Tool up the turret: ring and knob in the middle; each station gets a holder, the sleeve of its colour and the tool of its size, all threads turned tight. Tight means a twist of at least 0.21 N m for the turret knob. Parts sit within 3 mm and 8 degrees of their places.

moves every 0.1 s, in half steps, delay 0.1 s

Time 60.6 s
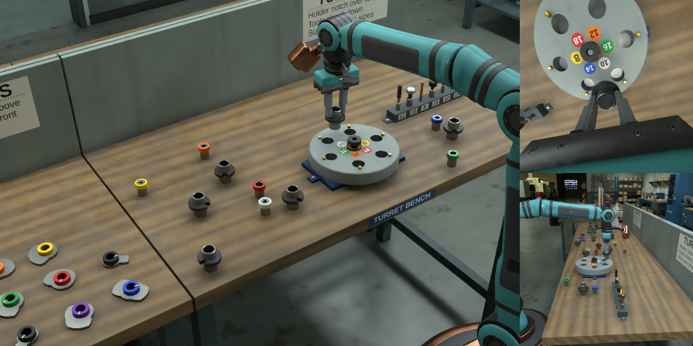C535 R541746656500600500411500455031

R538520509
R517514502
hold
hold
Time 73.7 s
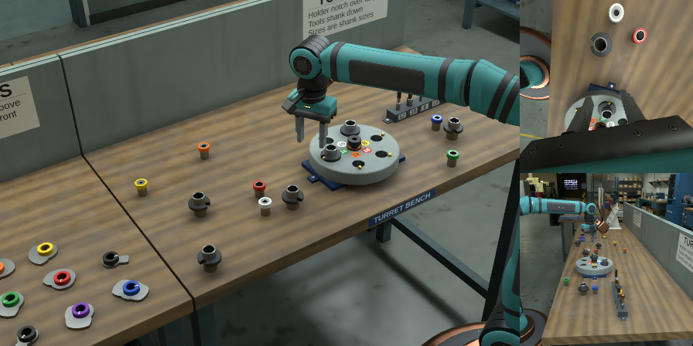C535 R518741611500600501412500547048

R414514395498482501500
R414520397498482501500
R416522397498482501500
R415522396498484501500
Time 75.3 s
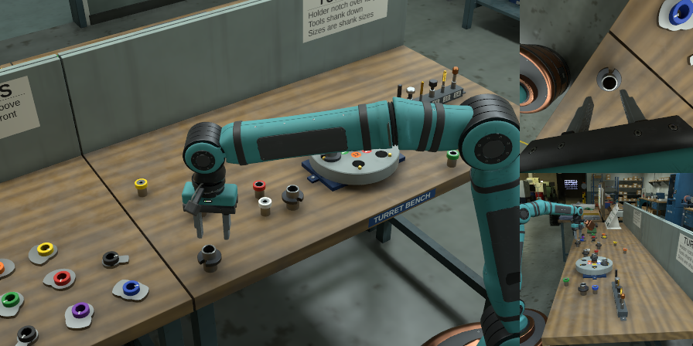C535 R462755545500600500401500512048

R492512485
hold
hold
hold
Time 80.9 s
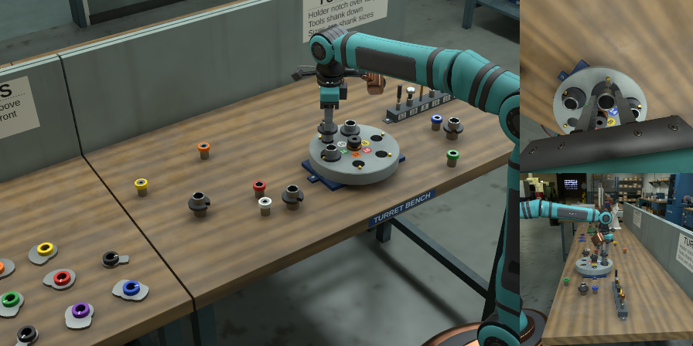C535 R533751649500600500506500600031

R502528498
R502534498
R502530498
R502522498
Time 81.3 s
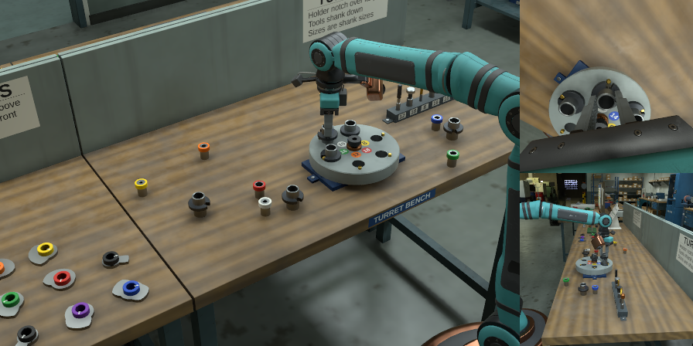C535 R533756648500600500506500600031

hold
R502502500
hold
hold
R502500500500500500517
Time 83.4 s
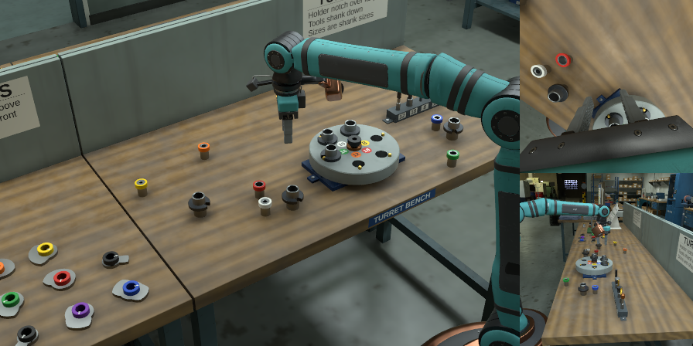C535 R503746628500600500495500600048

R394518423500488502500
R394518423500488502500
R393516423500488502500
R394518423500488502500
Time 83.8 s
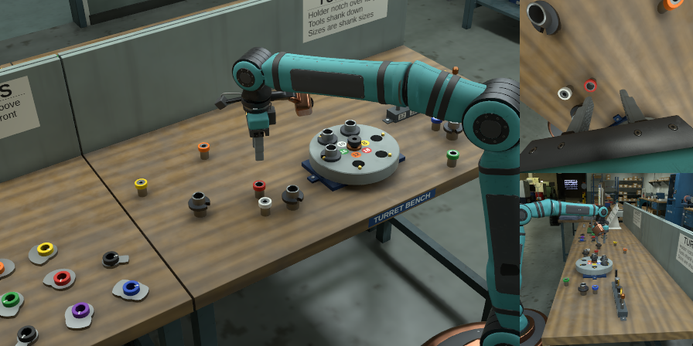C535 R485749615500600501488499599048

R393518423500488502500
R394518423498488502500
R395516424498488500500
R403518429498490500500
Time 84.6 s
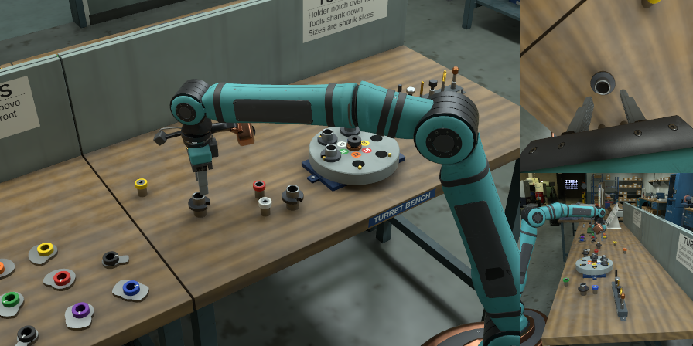C535 R452756592501600500477500597048

R494506492
hold
hold
hold
hold
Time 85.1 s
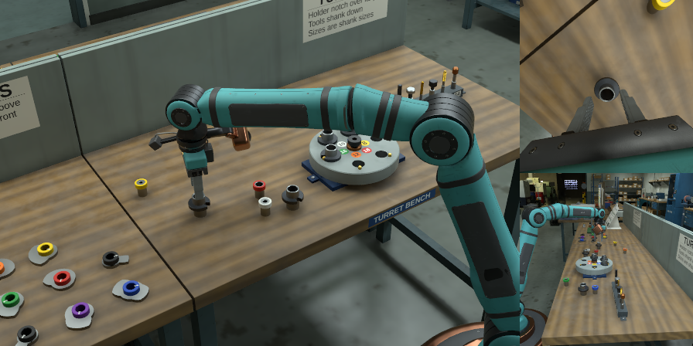C535 R450758590500600500477500597048

hold
hold
R504496501
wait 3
R504508499
R504520499
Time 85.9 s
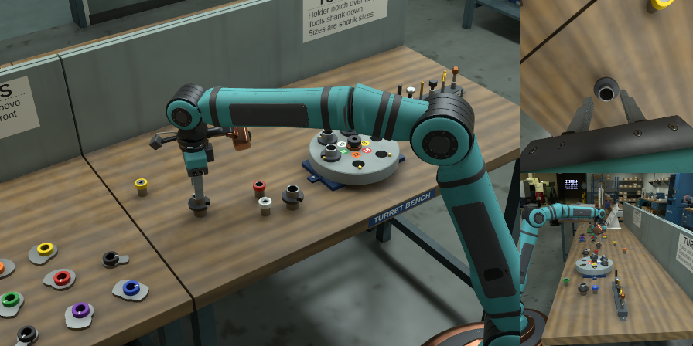C535 R450758590500600500477500597048

R504530499
R502532499
R502526499
R502518499
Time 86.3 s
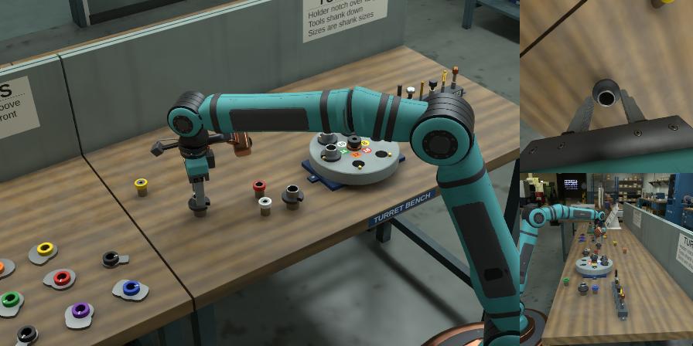C535 R450763590500600500477500597048

hold
hold
hold
R502498500501500502460
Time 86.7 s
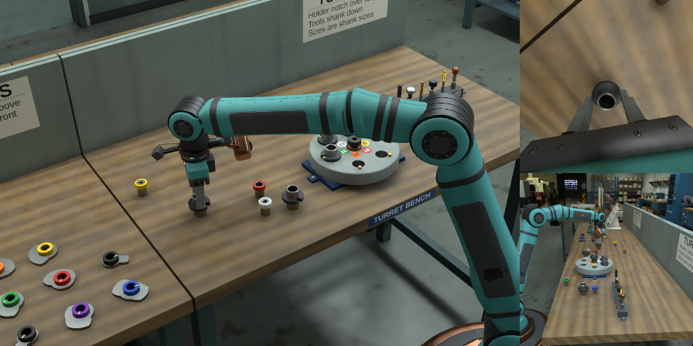C535 R450765590500600500477500597048

R502498500501500502460
R502496498500500500460
R502496498500500500490
R502492498500498500490
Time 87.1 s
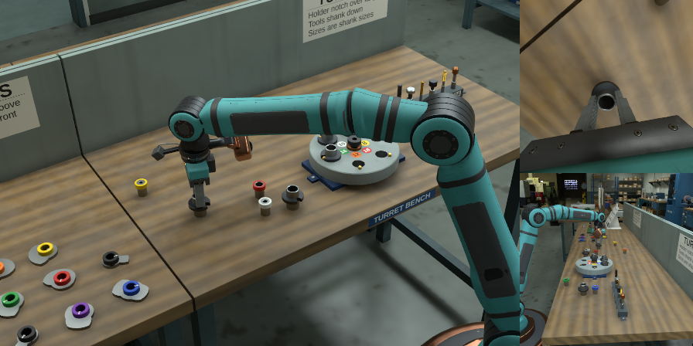C535 R450765590500600500477500597031

R506476501500498500490
R513456505500498500500
R537432517500494500500
R565418530500488500500
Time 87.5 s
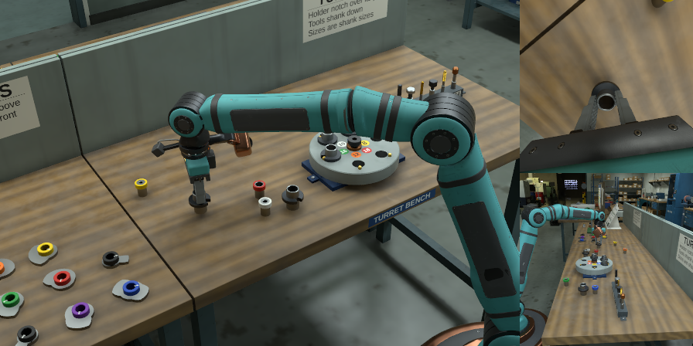C535 R451762591500600500476500597031

R592422544500482500500
R608436552500476500500
R618456558502472501500
R621466560502470501500
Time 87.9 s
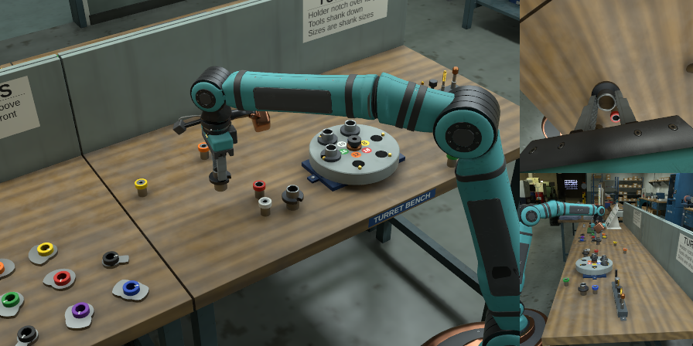C535 R466750598500600500466500594031

R623474560502468501500
R624478561500468500500
R624482561501468498500
R624482560501470498500
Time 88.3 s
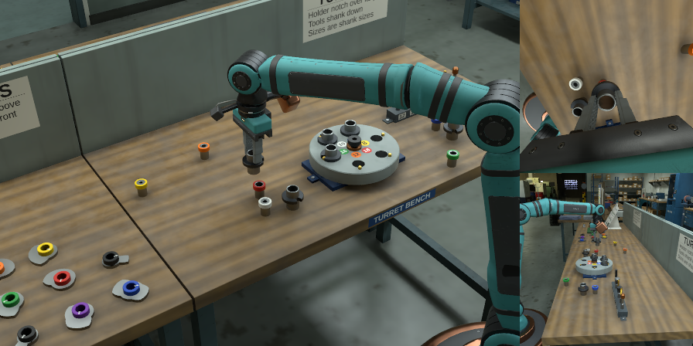C535 R487746609499600500448500586031

R625482561503470499500
R625480562502470501500
R624480562500468500500
R623482561501468498500
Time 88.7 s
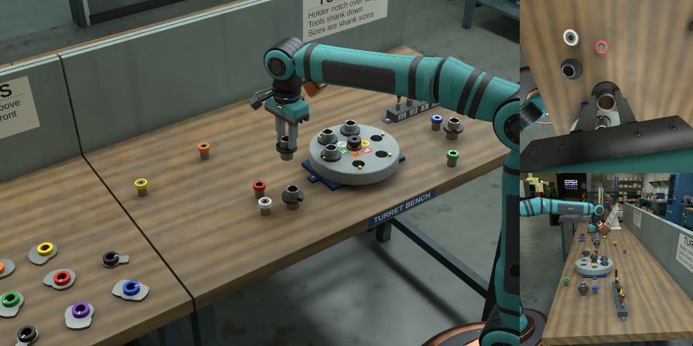C535 R508744620499600500434500575031

R623482561501468499500
R624482560501470499500
R625482562501470499500
R626484562502470499500
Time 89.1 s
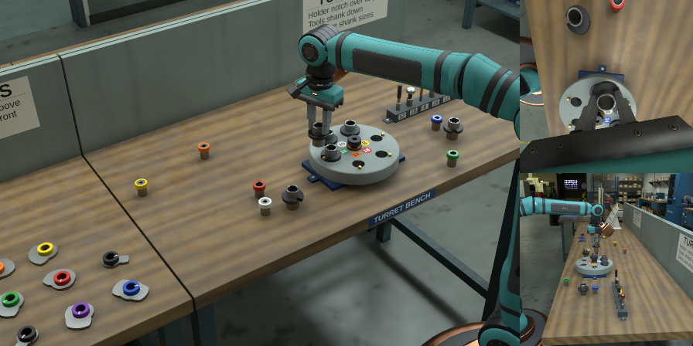C535 R528741630500600500421500561031

R624486562502468499500
R623494562502468499500
R621504560502472499500
R615518558502478499500
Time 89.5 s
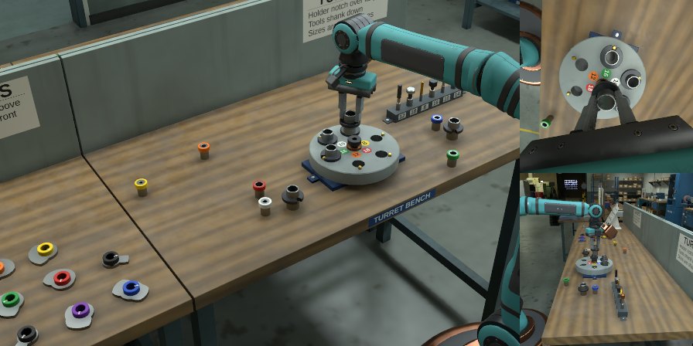C535 R549740641500600500411500545031

R597536549500484500500
R574546537
R543546521
R522536511502498499500
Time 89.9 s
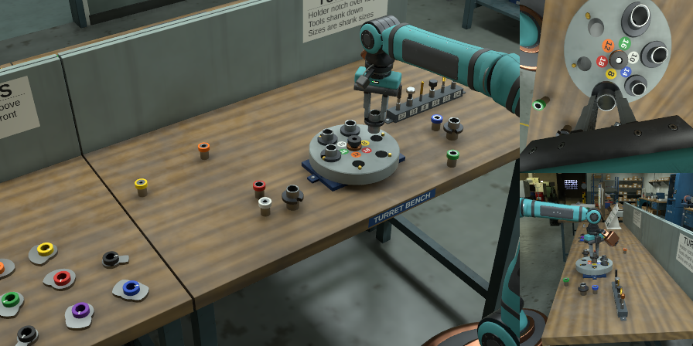C535 R565746649499600499407500537031

R510520503
hold
hold
hold
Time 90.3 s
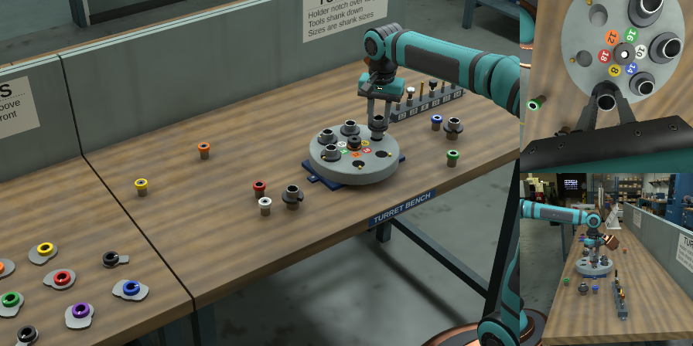C535 R567750650500600500407500536031

hold
hold
R499498498
R497498497
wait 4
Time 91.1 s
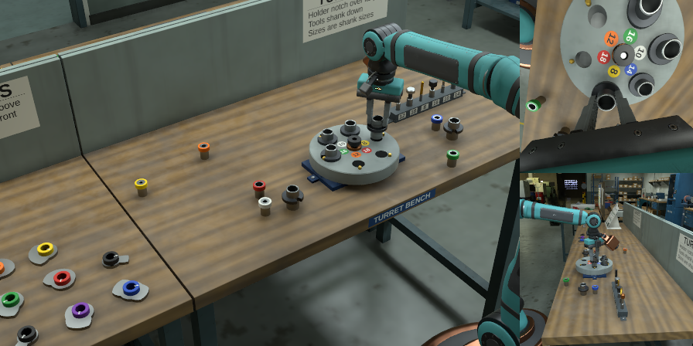C535 R566751649500600500407500536031

R502500499
R504506499
R502514499
R502520499
R502528499
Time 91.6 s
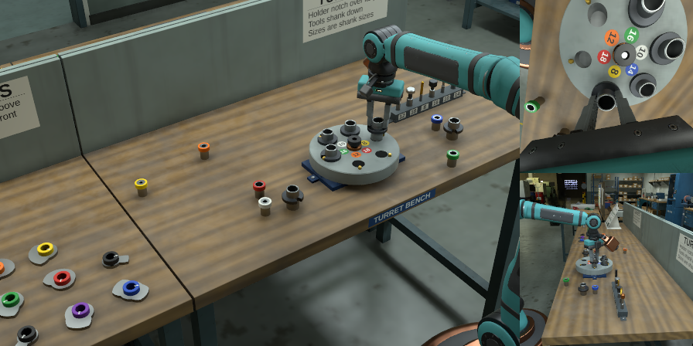C535 R566752650500600500407500536031

R502534499
R501530497
R501522497
R501510497
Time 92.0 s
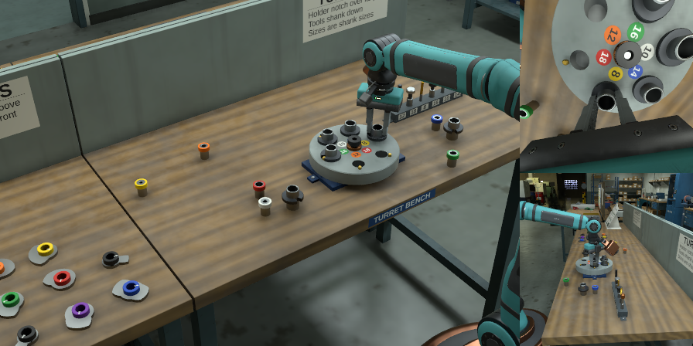C535 R566758650500600500407500536031

hold
hold
R501500497500500500517
hold
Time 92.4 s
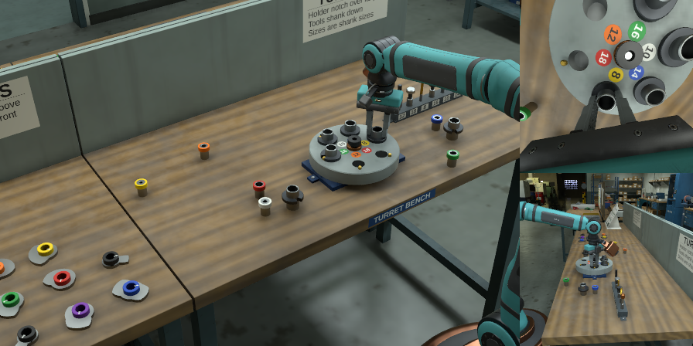C535 R566759650500600500407499537031

hold
hold
R502494499
R502478499
R502454499
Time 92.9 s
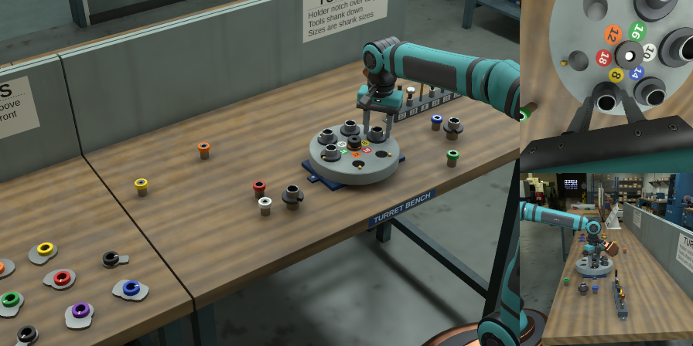C535 R566759650500600500407500536048

R511426502500498500500
R526410507500496500500
R560432516500488500500
R592468527500482500500
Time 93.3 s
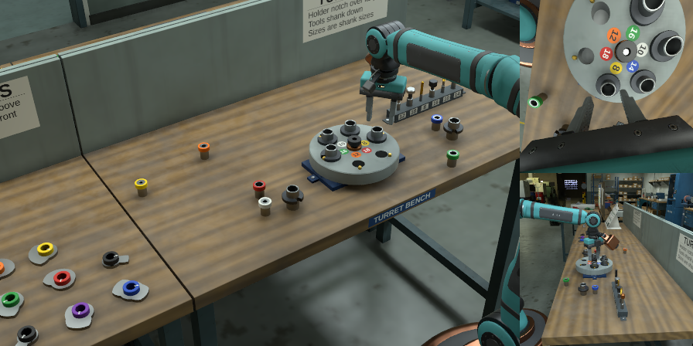C535 R568749650500600500407500536048

R619504536500478500500
R631522539499476498500
R632528539501474498500
R634530538501474498500
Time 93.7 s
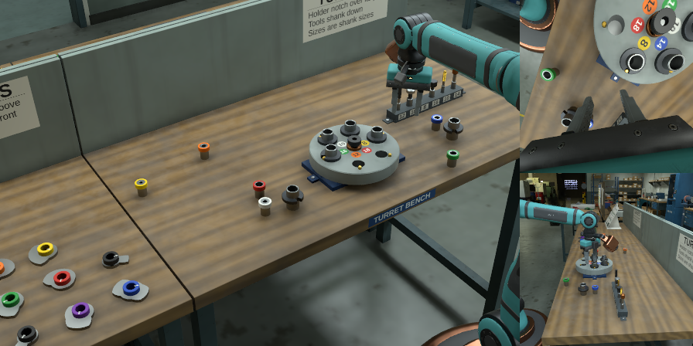C535 R588747656499600500403499523048

R633530539502474500500
R632530538502476500500
R620528535502480498500
R601528531500486498500
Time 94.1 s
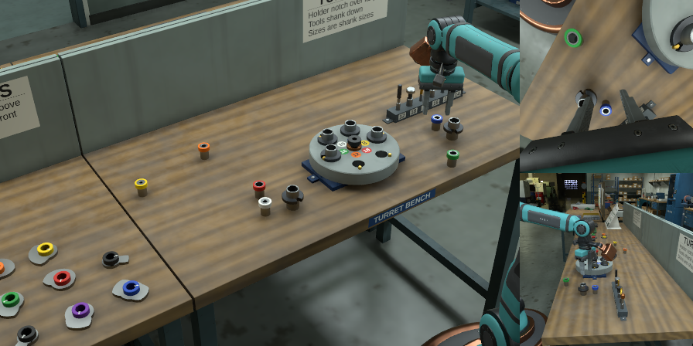C535 R610753663499600500400499508048

R571526522500492498500
R545522512
R520514503
hold
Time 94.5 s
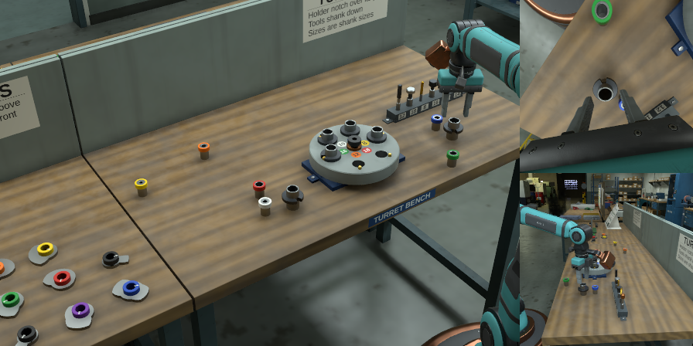C535 R622757667499600500400499503048

hold
hold
R498510500
R498522500
R498532500
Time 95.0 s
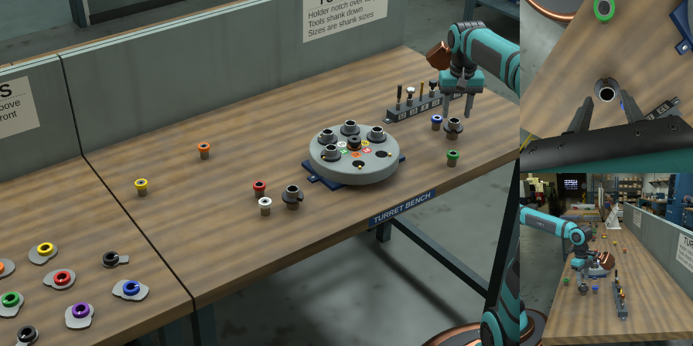C535 R622758667500600500400500503048

R498532498
R498526498
R500518498
hold
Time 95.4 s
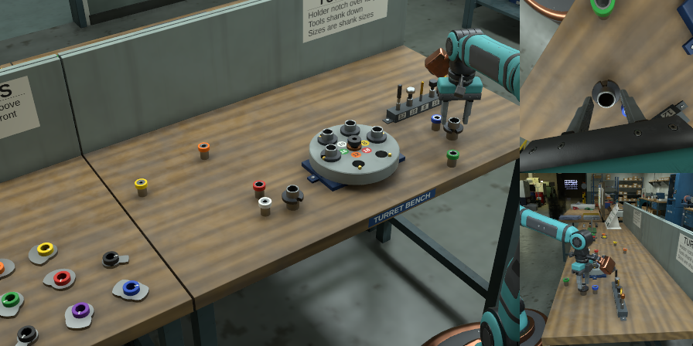C535 R622764668500600500400500503048

hold
hold
R500498498500500500460
R500498498500500500460
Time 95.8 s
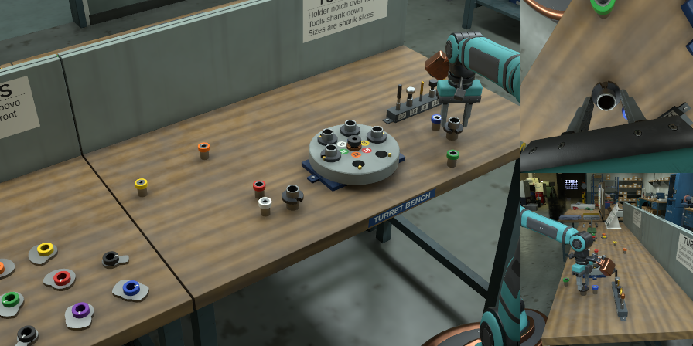C535 R622765667500600500400500503048

R500498498500500500466
hold
R498496498
R496480496
R490460490
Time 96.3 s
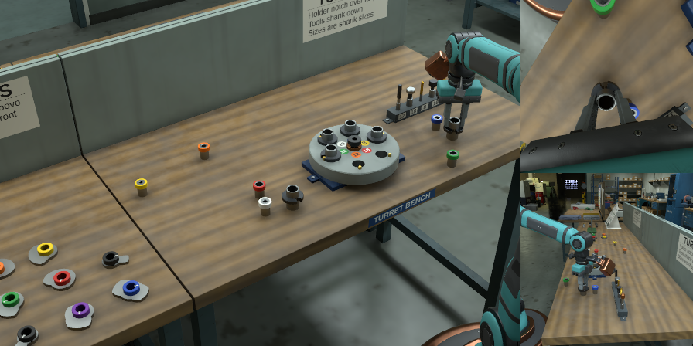C535 R622765667500600500400500503031

R469434475502498500500
R443422460502496500500
R418428444502494500500
R401444434500494500500
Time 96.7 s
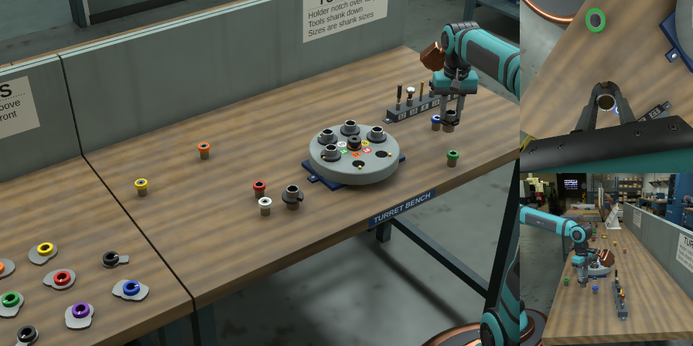C535 R616755663500600501400500502031

R394462426498494500500
R388472425498494502500
R387480425500494502500
R387486424500492502500
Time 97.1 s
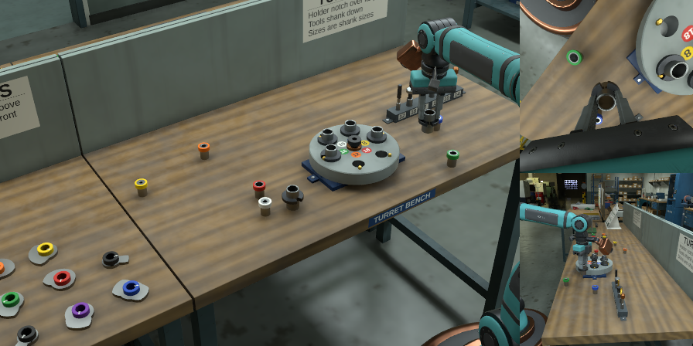C535 R598749652500600500400500498031

R386488423
R387490423500494502500
R386490424500494502500
R386490425498492502500
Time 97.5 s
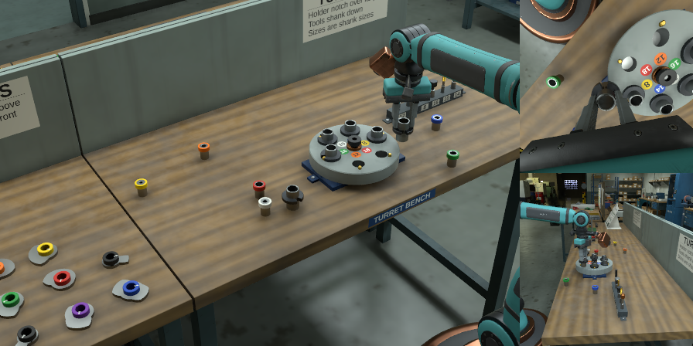C535 R579747639500600501400500494031

R387490426
R392494427498494500500
R404504433
R421512444
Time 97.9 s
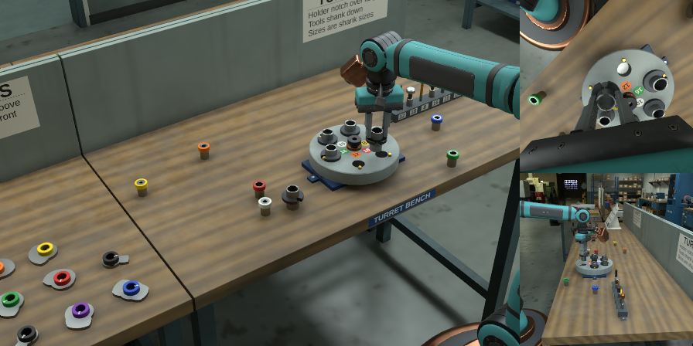C535 R560746627501600500400501491031

R445520464500498502500
R470520479
R489516491
hold
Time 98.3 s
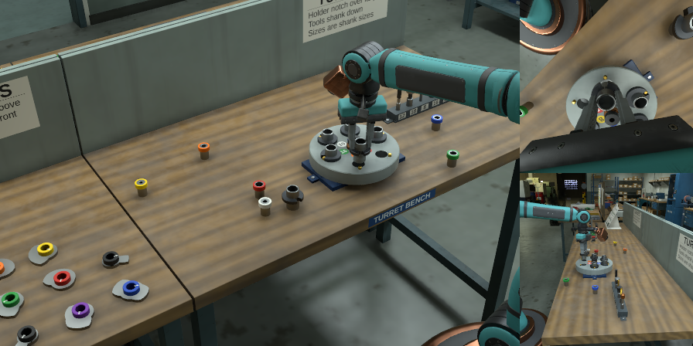C535 R551750621500600500401500489031

hold
hold
R500500500
R500506500
R502514500
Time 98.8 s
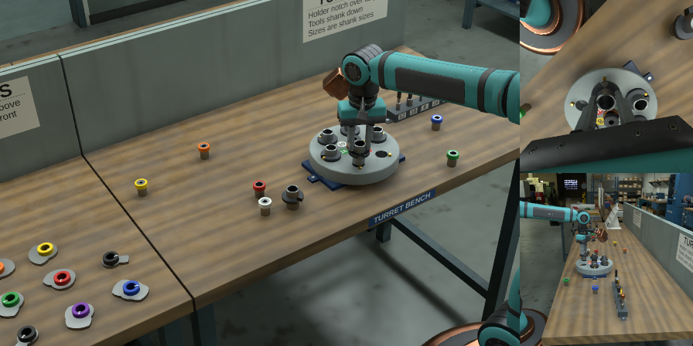C535 R551751621500600500401500489031

R502520500
R502528500
R500534498
R502530498
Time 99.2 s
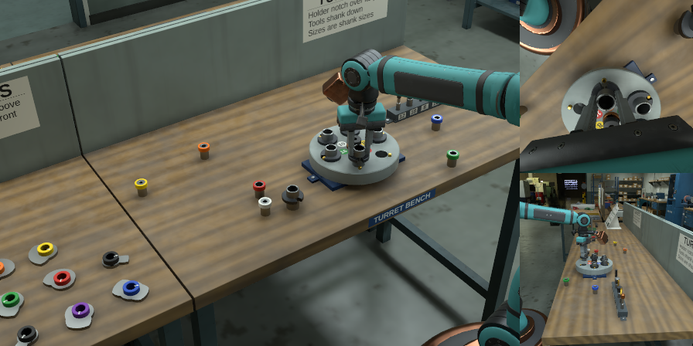C535 R551755621500600500401500489031

R502522498
hold
hold
R500498498
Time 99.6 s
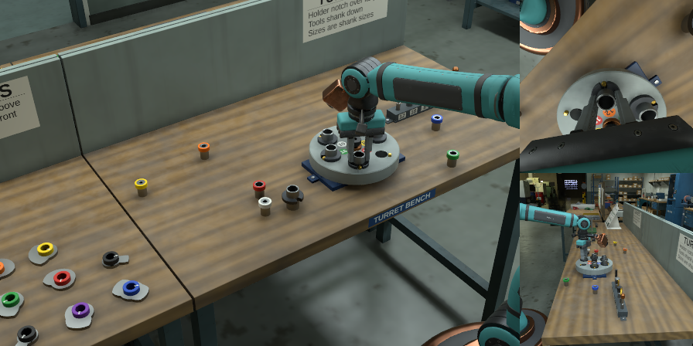C535 R551759621500600500401500489031

hold
hold
R502500498500500500517
hold
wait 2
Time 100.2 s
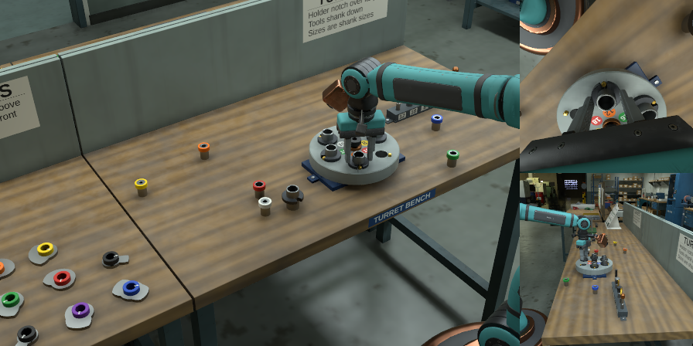C535 R551759621500600500401500489048

R502488500
R502468500
R496440498
R491414491
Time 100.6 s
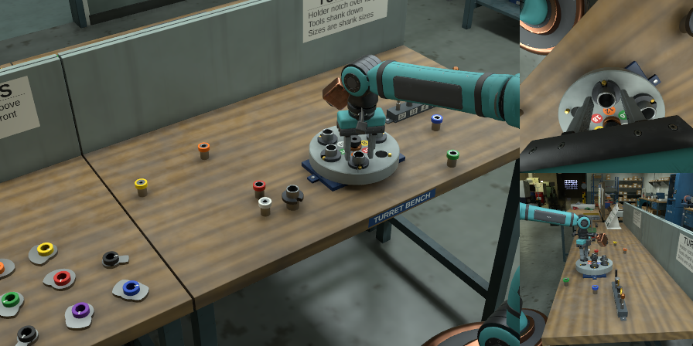C535 R551757621500600500401500489048

R470414479
R440438461500498500500
R412472446
R395498435500496500500
